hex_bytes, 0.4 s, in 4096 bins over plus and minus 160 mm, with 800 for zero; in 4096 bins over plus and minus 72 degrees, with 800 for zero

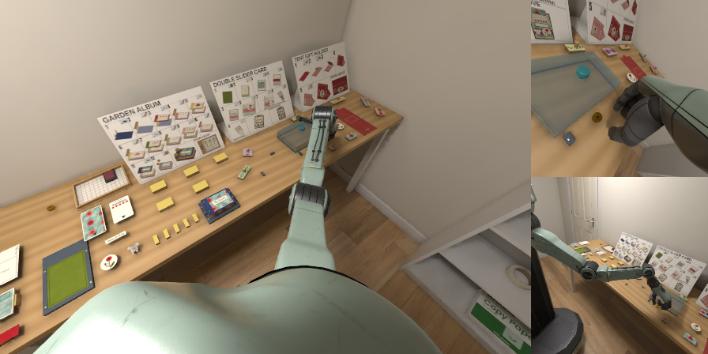R 263 664 729, 0 100 0, 58 0 81, 36, tips 20 29 149, 31 84 150, 8 83 150, -13 48 80. Base. Head 33 52. Camera 727, 0 79 62, 100 0 0

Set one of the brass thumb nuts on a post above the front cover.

91D81B7E6801804976AF9800800800800800800800800800800800800800800800800800
